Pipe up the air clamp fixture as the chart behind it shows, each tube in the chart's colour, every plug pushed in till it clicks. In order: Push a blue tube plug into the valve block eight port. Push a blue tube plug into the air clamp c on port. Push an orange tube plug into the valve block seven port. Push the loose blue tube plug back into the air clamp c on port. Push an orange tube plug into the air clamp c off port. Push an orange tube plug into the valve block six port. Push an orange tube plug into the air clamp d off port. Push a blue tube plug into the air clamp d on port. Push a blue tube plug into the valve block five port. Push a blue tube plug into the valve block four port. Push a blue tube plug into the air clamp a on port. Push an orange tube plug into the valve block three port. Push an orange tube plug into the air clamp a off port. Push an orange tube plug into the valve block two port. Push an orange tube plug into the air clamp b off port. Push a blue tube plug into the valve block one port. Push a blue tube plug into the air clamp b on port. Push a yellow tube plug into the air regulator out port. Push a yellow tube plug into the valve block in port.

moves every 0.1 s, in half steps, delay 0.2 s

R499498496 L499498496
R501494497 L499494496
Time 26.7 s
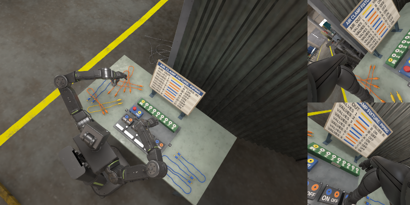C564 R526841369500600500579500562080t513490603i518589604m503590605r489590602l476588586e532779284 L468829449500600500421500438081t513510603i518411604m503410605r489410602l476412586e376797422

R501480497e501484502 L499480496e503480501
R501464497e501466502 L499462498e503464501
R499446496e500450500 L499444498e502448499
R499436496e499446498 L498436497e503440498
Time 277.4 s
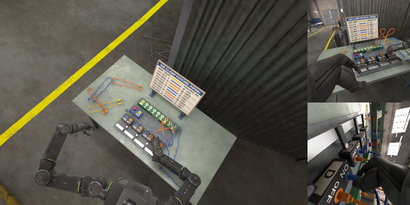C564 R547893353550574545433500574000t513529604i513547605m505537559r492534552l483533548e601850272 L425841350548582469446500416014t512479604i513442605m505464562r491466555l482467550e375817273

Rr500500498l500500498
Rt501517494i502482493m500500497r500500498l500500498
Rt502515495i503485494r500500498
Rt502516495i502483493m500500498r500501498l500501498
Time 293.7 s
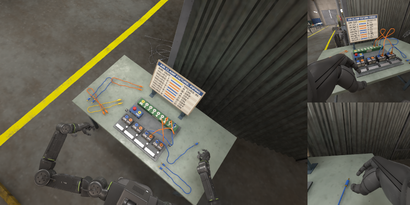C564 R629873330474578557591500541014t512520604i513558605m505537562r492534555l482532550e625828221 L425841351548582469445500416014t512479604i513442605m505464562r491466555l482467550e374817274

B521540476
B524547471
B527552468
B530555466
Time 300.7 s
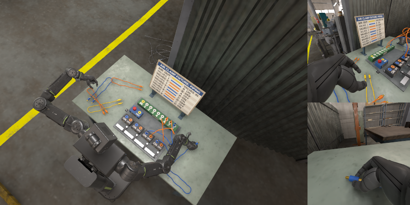C564 R632912352563569536550500413002t513528604i514550605m505537561r492534554l482533549e552861298 L417841441535582454420500440014t512479604i513442605m505464562r491466555l482467550e344817386

R499496499m500500497r500500498l500500498
R499492499r500500498l500500498
hold
R500494497m500500498r500500498l500500498
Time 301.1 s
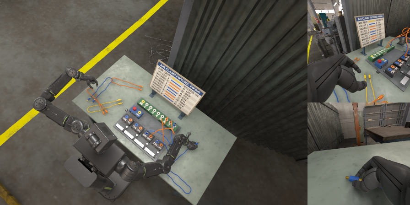C564 R632911352563569536550500413002t512529604i513549605m505537557r492534551l482533546e552861298 L418841441535582454420500440014t512479604i513442605m505464562r491466555l482467550e344817386

hold
hold
Rm500500498r500501498l500501499
hold
hold
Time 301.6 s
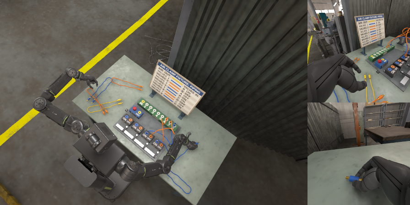C564 R632911352563569536550500413002t512529604i513549605m505537554r492534548l482534544e552861297 L417841441535582454420500440014t512479604i513442605m505464562r491466555l482467550e344817386

hold
hold
Rm500501499r500501499l500501500
hold
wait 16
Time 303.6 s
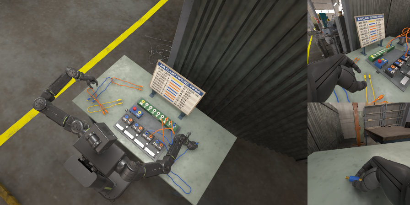C564 R632911352563569536550500413002t512529604i513549605m505538553r492535547l482535543e552861297 L417841441535582454420500440014t512479604i513442605m505464562r491466555l482467550e344817386

hold
hold
hold
hold
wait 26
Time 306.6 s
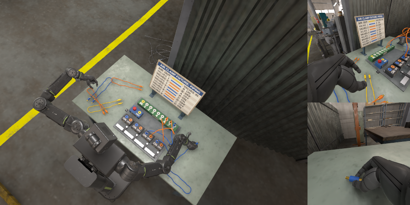C564 R632911352563569536550500413002t512529604i513549605m505538553r492535547l482535543e552861297 L417841441535582454420500440014t512479604i513442605m505464562r491466555l482467550e344817386

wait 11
R505480494494494500500
R514462491487486502500
R528442485477474503500
R539432479469464504500e537460455
R540420472465458508500e542450444
